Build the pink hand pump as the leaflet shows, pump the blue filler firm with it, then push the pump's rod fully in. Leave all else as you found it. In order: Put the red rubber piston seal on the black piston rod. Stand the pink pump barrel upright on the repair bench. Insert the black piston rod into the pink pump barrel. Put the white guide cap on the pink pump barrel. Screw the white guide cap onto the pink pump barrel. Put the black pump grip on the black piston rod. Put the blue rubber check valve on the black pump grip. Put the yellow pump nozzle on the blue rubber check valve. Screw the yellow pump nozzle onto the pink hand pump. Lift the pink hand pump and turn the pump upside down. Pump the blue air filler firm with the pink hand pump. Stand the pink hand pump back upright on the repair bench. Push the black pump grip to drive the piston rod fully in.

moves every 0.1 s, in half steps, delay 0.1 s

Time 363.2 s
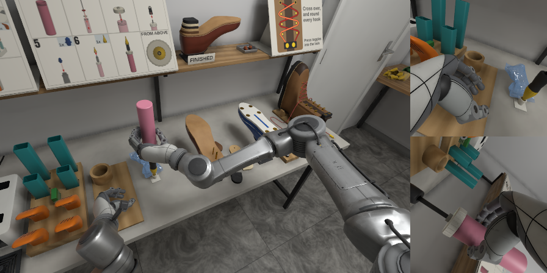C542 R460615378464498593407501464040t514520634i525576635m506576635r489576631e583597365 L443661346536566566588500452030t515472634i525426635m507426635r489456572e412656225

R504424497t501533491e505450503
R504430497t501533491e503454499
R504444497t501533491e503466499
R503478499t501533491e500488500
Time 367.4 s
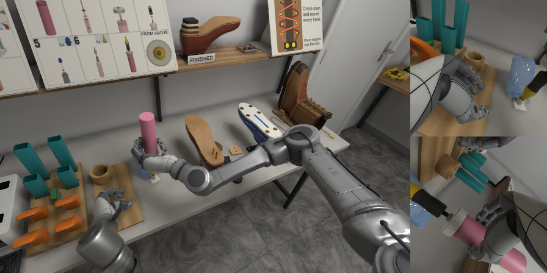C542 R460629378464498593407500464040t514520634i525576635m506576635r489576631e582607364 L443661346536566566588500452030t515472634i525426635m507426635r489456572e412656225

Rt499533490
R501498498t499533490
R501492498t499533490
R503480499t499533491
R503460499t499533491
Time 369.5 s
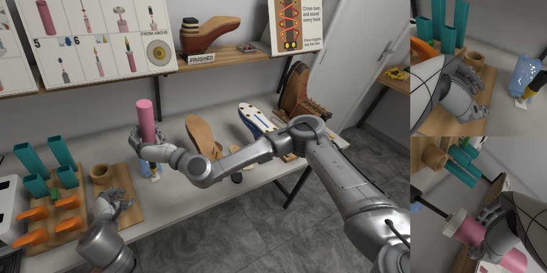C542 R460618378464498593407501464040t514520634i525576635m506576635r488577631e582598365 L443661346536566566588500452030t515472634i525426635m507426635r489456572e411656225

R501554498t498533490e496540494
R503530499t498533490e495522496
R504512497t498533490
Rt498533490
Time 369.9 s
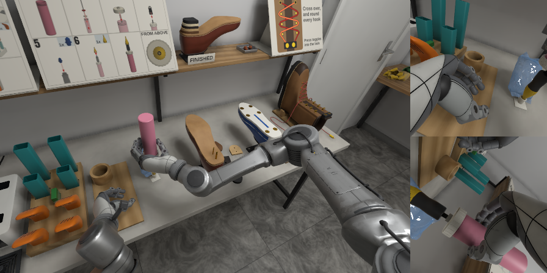C542 R460629378464498593407501464040t514520634i525576635m506576635r489577631e581607364 L443661346536566566588500452030t515472634i525426635m507426635r489456572e411656225

Rt498533490
Rt498533490
Rt498533490
R503496499t498533490i499482495
R503486499t498533490
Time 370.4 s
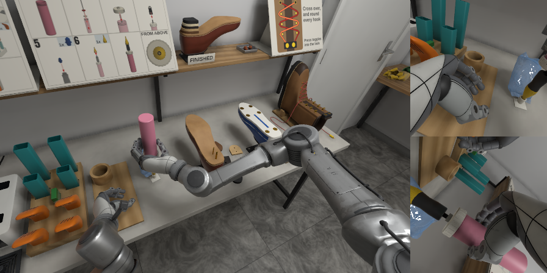C542 R460629378464498593407501464040t514520634i525576635m506576635r489577631e582607364 L443661346536566566588500452030t515472634i525426635m507426635r489456572e411656225

R501472498t498533490
R501450498t498533490i498483495
R503432499t498533490
R503424499t498533490e504448506
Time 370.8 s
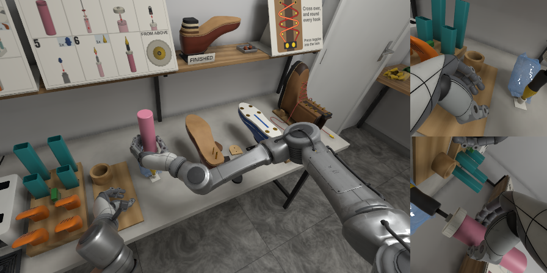C542 R460624378464498593407501464040t514520634i526575635m506576635r489577631e582604364 L443661346536566566588500452030t515472634i525426635m507426635r489456572e411656225

R503422499t498533490e502444505
R503420499t498533490e500440504
R501422498t498533490e501446503
R503426499t498533490e503454499
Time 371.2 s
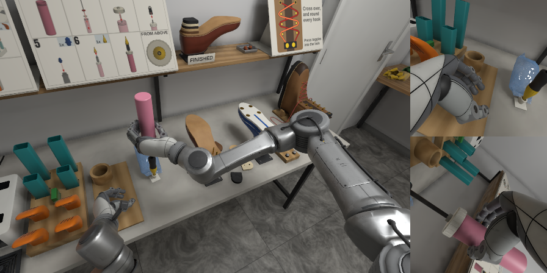C542 R460608378464498593407501464040t514520634i525575635m506576635r489577631e583592365 L443662346536566566588500452030t515472634i525426635m507426635r489456572e411656225

R503438499t498533490e503460499
Rt498533490e501478498
R502500501t498533490 Le501498503
R503542499t498533490
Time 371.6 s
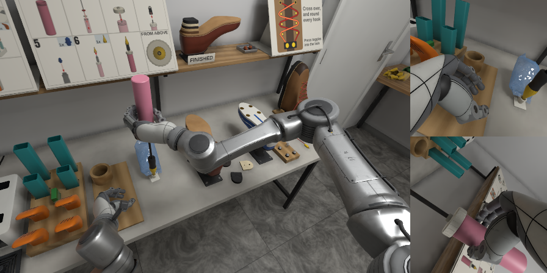C542 R460596378464498593407501464040t514520634i525575635m506576635r489577631e583584365 L443661346536566566588500452030t515472634i525426635m507426635r489456572e411656225

R501568498t498533490
R503590499t498533490
R501590498t498533490e493568497
R503588499t498533490e494562495
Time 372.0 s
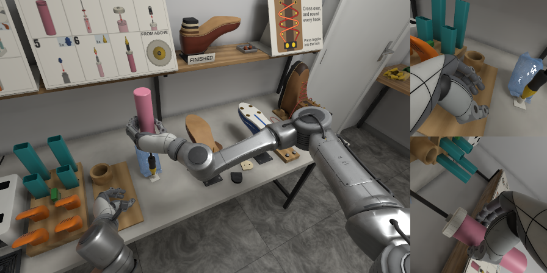C542 R460611378465498593406500465040t514520634i525575635m506576635r489577631e582597365 L443662346536566566588500452030t515472634i525426635m507426635r489456572e411656225

R501582498t498533490e494560493
R503564499t498533490
R503544499t498533490
R503522499t498533490
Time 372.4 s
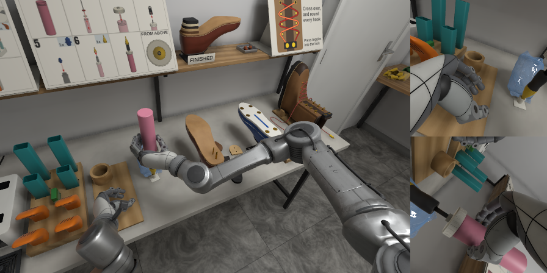C542 R460626378465498593407500465040t514520634i525575635m506576635r489577631e582605364 L443661346536566566588500452030t515472634i525426635m507426635r489456572e411656225

Rt498533490
Rt498533490
Rt498533490
Rt498533490
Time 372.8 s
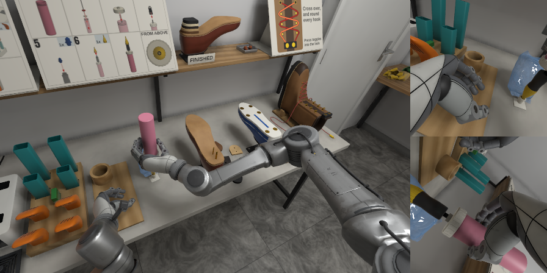C542 R460629378464498593407501464040t514520634i525575635m506576635r489577631e582608364 L443661346536566566588500452030t515472634i525426635m507426635r489456572e411656225

Rt498533490
R501490498t498533490
R501480498t498533490
R504460497t498533490
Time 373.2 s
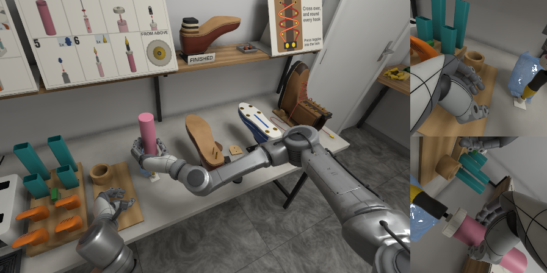C542 R460628378464498593407501464040t514520634i525575635m506576635r489577631e582607364 L443661346536566566588500452030t515472634i525426635m507426635r489456572e411656225

R504442497t498533490e504460506
R501428498t498533490e499450506
R501424498t498533490e497444505
R501422498t498533490
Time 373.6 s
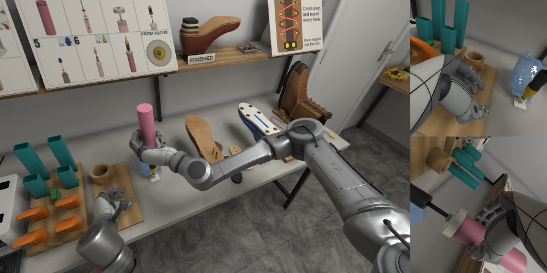C542 R460618378464498593407501464040t514520634i525575635m506576635r489577631e582600365 L443661346536566566588500452030t515472634i525426635m507426635r489456572e411656225

R502422496t498533490
R502426496t498533490
R503430499t498533490e503450499
R503440499t498533490
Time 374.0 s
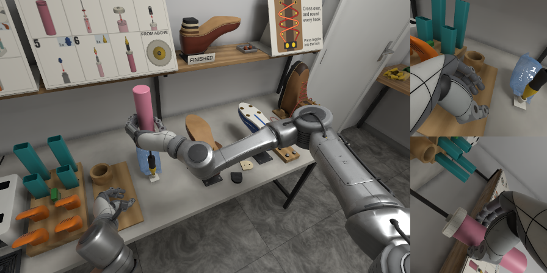C542 R460603378464498593407501464040t514520634i525575635m506576635r489577631e583589366 L443661346536566566588500452030t515472634i525426635m507426635r489456572e411656225

R501454498t498533490
R502466496t498533490
R504476497t498533490
R503478499t498533490
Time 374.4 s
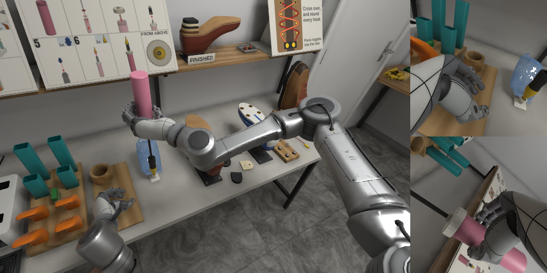C542 R459593378464498593407501464040t514520634i525575635m506576635r489577631e583582365 L443661346536566566588500452030t515472634i525426635m507426635r489456572e411656225

R503478499t497533490
R503476499t497533490
R503476499t497533490
R501472498t497533490
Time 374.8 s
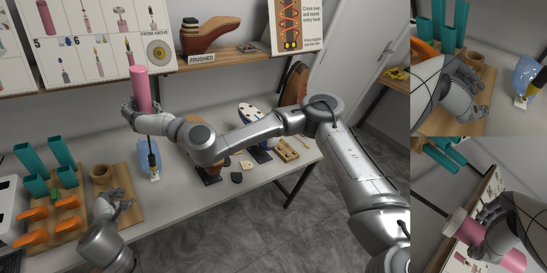C542 R460589378464498593407501464040t514520634i525575635m506576635r489577631e584579365 L443661346536566566588500452030t515472634i525426635m507426635r489456572e411656225

R502468496t497533490e501476498
R504472497t497533490
R504478497t497533490i498482495
R503488499t497533490
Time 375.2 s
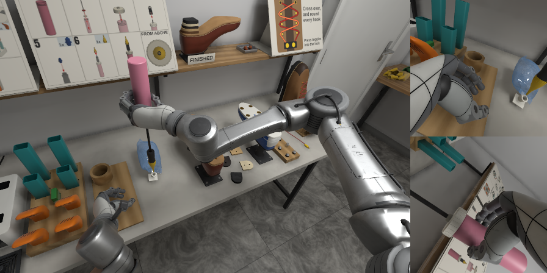C542 R460583378465498593407501465040t514520634i525575635m506576635r489577631e584574364 L443661346536566566588500452030t515472634i525426635m507426635r489456572e411656225

Rt497533490
Rt497533490
Rt497533490
Rt497533490
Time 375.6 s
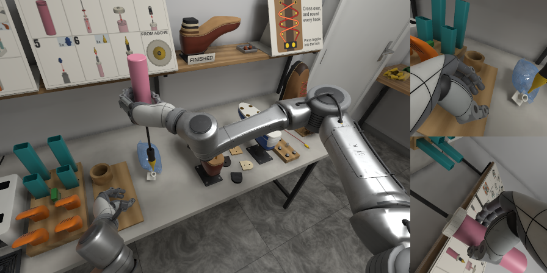C542 R460582378465498593407501465040t514520634i525575635m506576635r489577631e584573364 L443662346536566566588500452030t515472634i525426635m507426635r489456572e411656225

Rt497533490
Rt497533490
Rt497533490
Rt497533490
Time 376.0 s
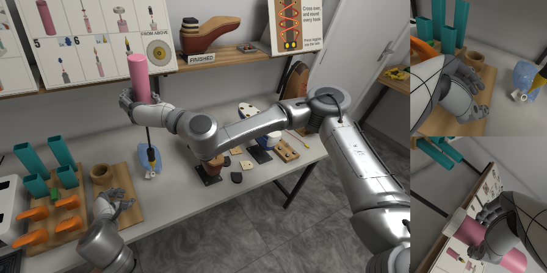C542 R460582378465498593407501465040t514520634i525575635m506576635r489577631e584574364 L443661346536566566588500452030t515472634i525426635m507426635r489456572e411656225

Rt497533490
Rt497533490
Rt497533490
Rt497533490
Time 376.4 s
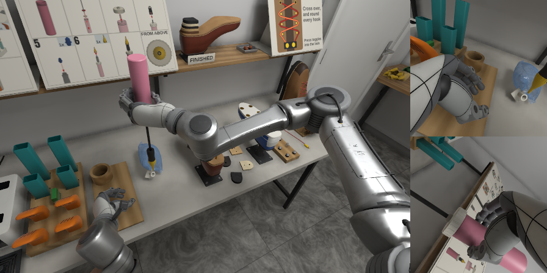C542 R460582378465498593407501465040t514520634i525575635m506576635r489577631e584574364 L443661346536566566588500452030t515472634i525426635m507426635r489456572e411656225

Rt497533490
Rt497533490
Rt497533490
Rt497533490
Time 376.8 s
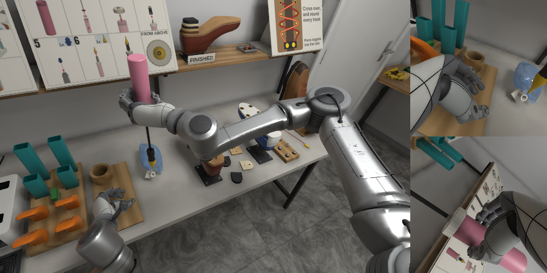C542 R460582378465498593407501465040t514520634i525575635m506576635r489577631e584574364 L443661346536566566588500452030t515472634i525426635m507426635r489456572e411656225

Rt497533490
Rt497533490
Rt497533490
Rt497533490
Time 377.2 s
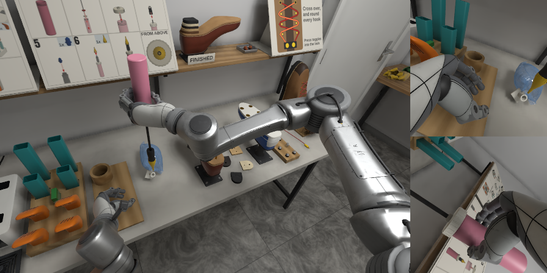C542 R460582378465498593407501465040t514520634i525575635m506576635r489577631e584574364 L443661346536566566588500452030t515472634i525426635m507426635r489456572e411656225

Rt497533490
R503492499t497533490
R503486499t497533490
R502476496499500502500t497533490
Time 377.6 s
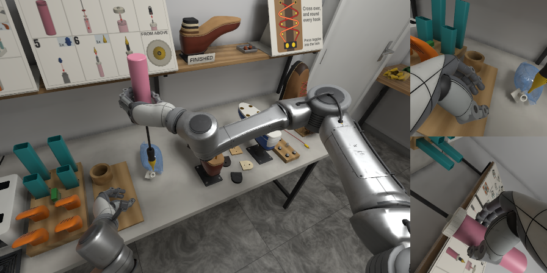C542 R460582378465498593407501465040t514520634i525575635m506576635r489577631e584573364 L443661346536566566588500452030t515472634i525426635m507426635r489456572e411656225

R502464496499500506500t497533490
R503454499495498515500t497533490
R502450501490498526500t497533490
R504452502485498537500t497533490e497538505
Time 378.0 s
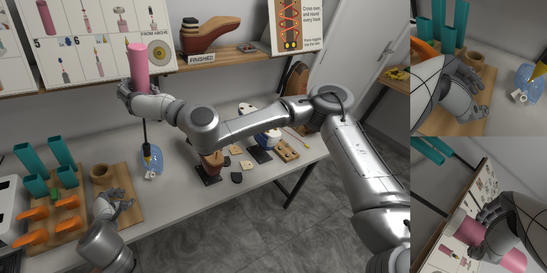C542 R459574378464498593407493464040t514520634i525575635m506576635r489577631e584572364 L443661346536566566588500452030t515472634i525426635m507426635r489456572e411656225

R502458501481498546500t497533490e492556507
R502462501478498552500t497533490
R503464504479498554500t497533490
R504466502478498556500t497533490m500491497e471582500
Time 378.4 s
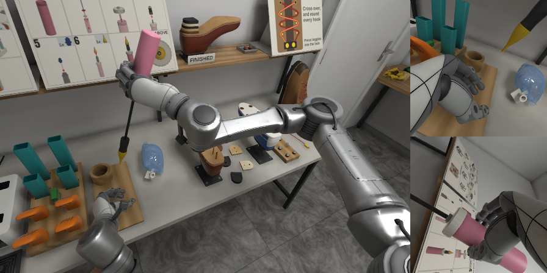C542 R459565379463500593418453467040t514520634i525575635m506576635r489577631e582586365 L443661346536566566588500452030t515472634i525426635m507426635r489456572e411656225

R505472498478496556500t497533490
R507482494476494557500t497533490
R510496493473492558500t497533490e465596486
R511506490472488560500t497533490e467596480
